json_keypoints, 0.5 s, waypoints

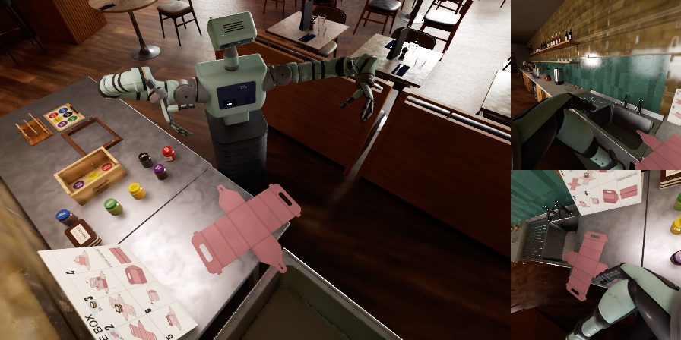R 368 -230 1370, 37 90 -22, 44 -37 -82, 81, tips 13 -10 103, 18 89 104, 3 90 105. L 492 337 1364, 28 -73 -62, -96 -20 -20, 81, tips 13 10 103, 18 -89 104, 3 -89 105. Base. Camera 1066 -194 1953, -58 16 -80, 29 96 -1
{"right": {"points": [324.2, -338.3, 1396.1, 345.9, -210.9, 1411.0, 390.2, -248.6, 1328.9], "thumb": [12.6, -10.4, 103.3], "index": [17.8, 89.1, 104.2], "middle": [3.4, 89.7, 105.2]}, "left": {"points": [458.1, 424.6, 1437.7, 444.0, 326.3, 1353.6, 540.5, 346.8, 1373.6], "thumb": [12.7, 10.3, 103.3], "index": [17.8, -89.0, 104.3], "middle": [3.4, -89.5, 105.3]}, "base": [0.0, 0.0, 0.000]}

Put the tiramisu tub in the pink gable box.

{"right": {"points": [369.5, -353.5, 1383.8, 449.5, -312.5, 1477.9, 450.9, -252.9, 1396.9], "thumb": [12.6, -10.3, 103.3], "index": [17.8, 89.0, 104.3], "middle": [3.4, 89.6, 105.3]}, "left": {"points": [458.3, 424.4, 1437.6, 444.1, 326.1, 1353.6, 540.6, 346.5, 1373.6]}, "base": [-0.1, -0.1, 0.000]}
